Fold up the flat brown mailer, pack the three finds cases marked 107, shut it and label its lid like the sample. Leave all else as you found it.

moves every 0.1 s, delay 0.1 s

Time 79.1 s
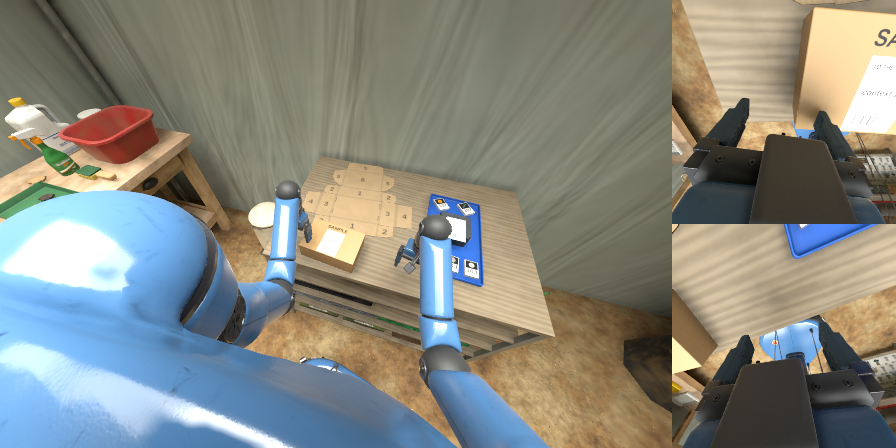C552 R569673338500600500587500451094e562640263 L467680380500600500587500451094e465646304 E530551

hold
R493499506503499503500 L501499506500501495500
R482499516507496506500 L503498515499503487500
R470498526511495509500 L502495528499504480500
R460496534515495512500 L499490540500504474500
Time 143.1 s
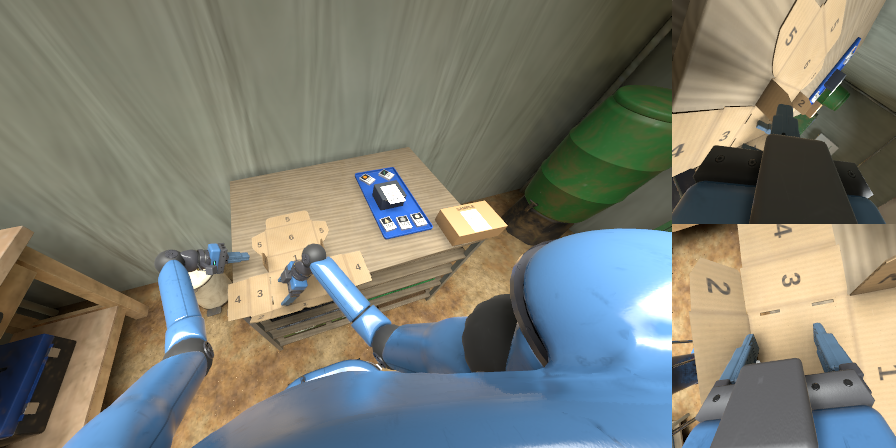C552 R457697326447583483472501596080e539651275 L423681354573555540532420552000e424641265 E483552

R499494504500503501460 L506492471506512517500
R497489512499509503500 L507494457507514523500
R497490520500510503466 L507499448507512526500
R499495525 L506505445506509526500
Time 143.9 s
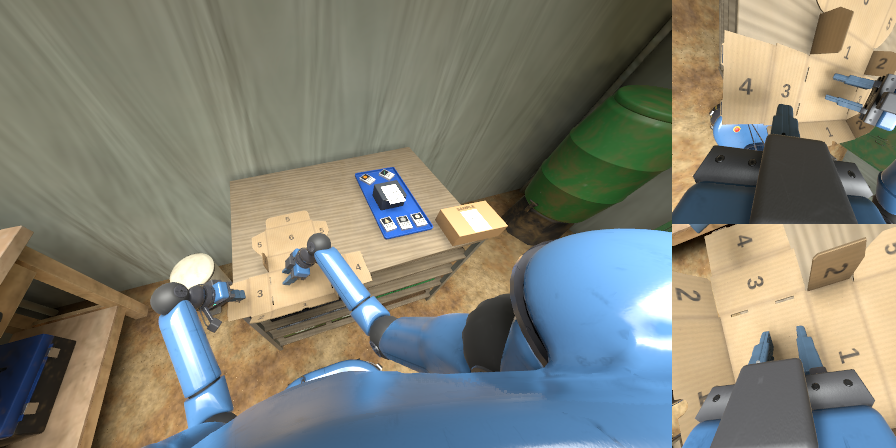C552 R459695339443581489482500598036e538650279 L428684315534587536586456526000e447653232 E483552

R504508501 L508518450503510524500
R502507500 L512518456502517523500
R500507499 L518517471501523520500
R500509499 L525515491500527515500
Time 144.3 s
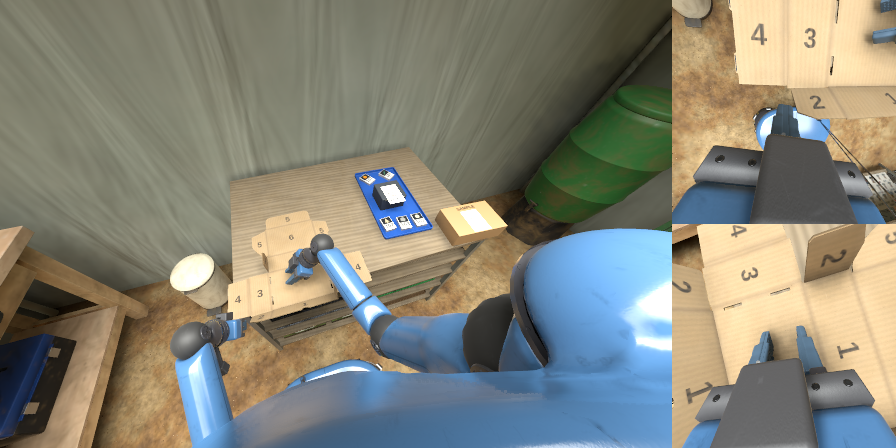C552 R460698341442581490482500598036e538650281 L432692295509593535599489506000e461650206 E483552

R500510499 L525513506500523508500
L518512512499514503500
L510509511499506501500
L504504507
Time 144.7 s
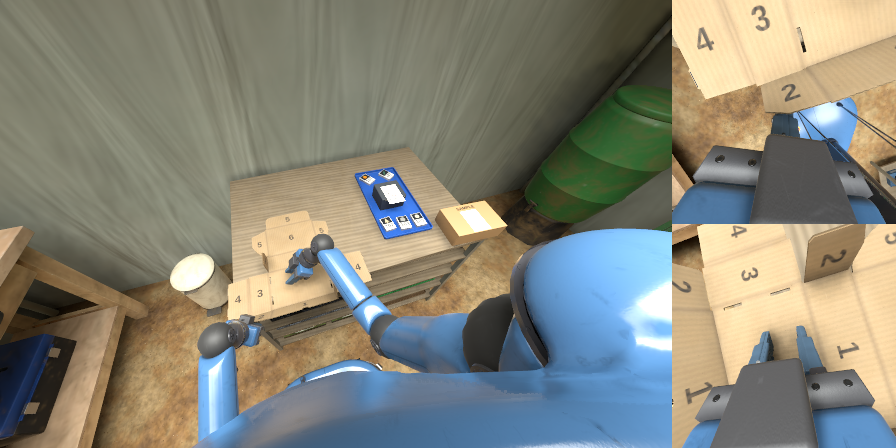C552 R460698341442581490482500598036e538650281 L441697297507594533597501477000e457649200 E483552

R500510499 L502503504500500499500
hold
hold
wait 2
L499500502
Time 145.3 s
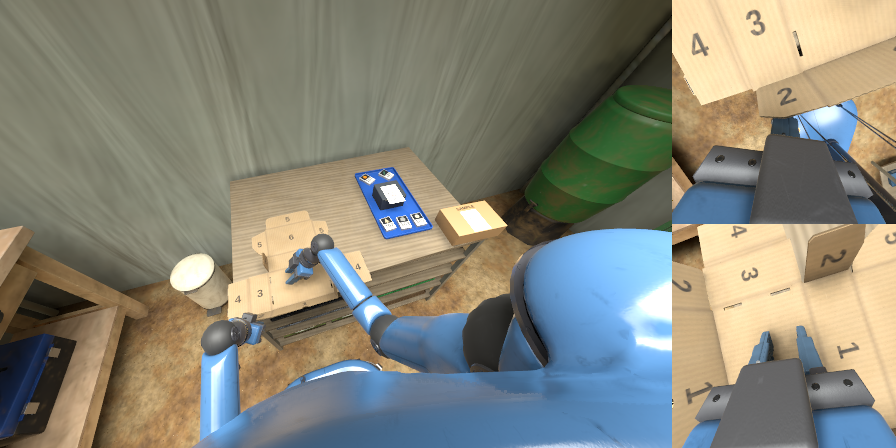C552 R460698341442580490482500598036e538650281 L442698298508594533597500476000e456649201 E483552

hold
hold
hold
L496498508
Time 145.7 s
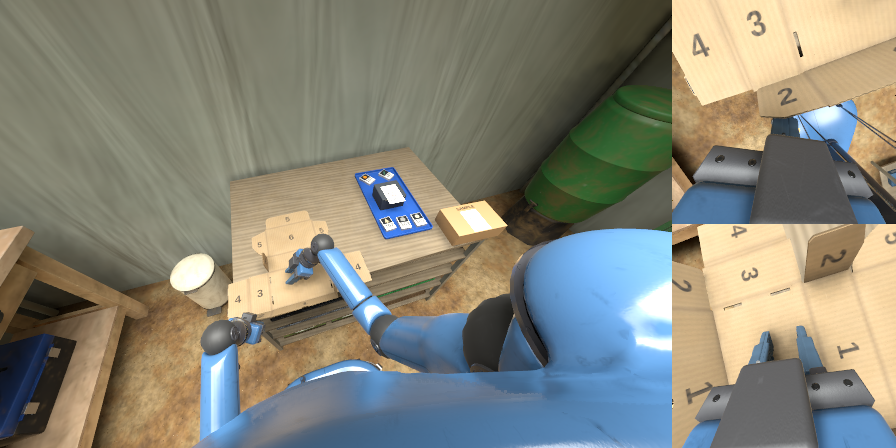C552 R460697341442580490482500598036e538650281 L442698298508594533597500477000e456650201 E483552

L493496516
L492492522500502500500
L494488525499506500500
L499486527499515500500
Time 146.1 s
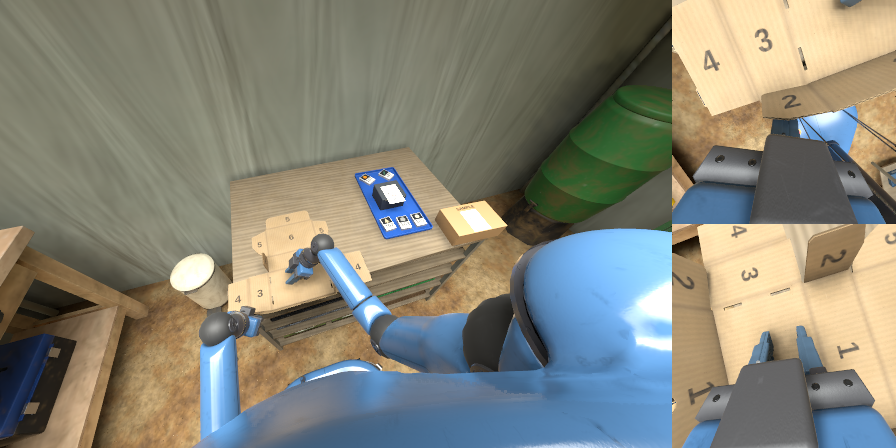C552 R460697341442580490482500598036e538650281 L439695303508594533597500475000e455651208 E483552

L506487527500525500500
L514491525500533500500
L521494522500536500500
L526497515500536499500
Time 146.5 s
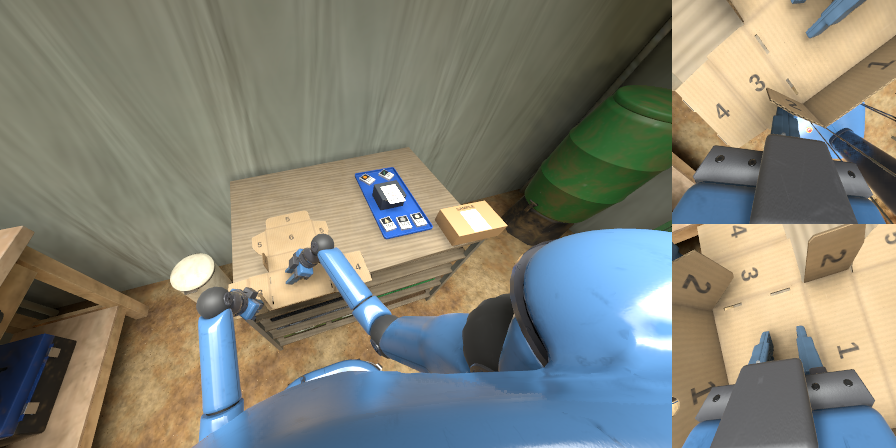C552 R460697341442581490482500598036e538650281 L442690314519594528582500443000e451653223 E483552

L529502508500535499500
L529507500500530500500
L526511494500523500500
L520511491500513499500
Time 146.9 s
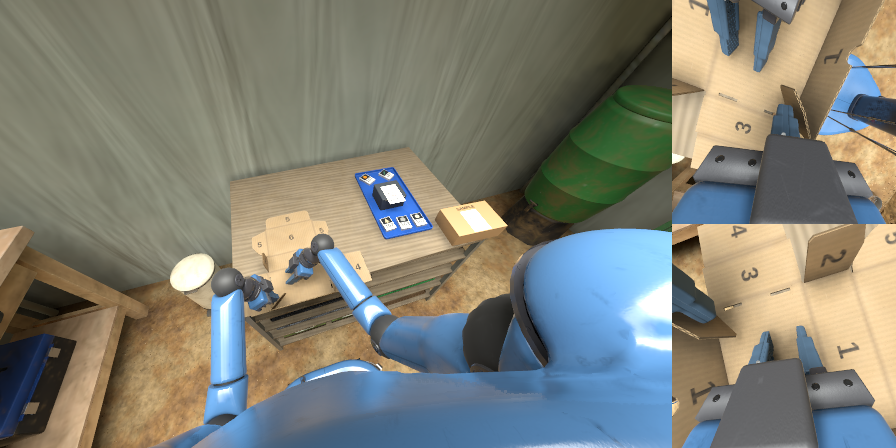C552 R460698341442581490482500598036e538650281 L455691317530594514543500410000e449653232 E483552

L513510491500505499500
L507506495
L501502499
L494494503
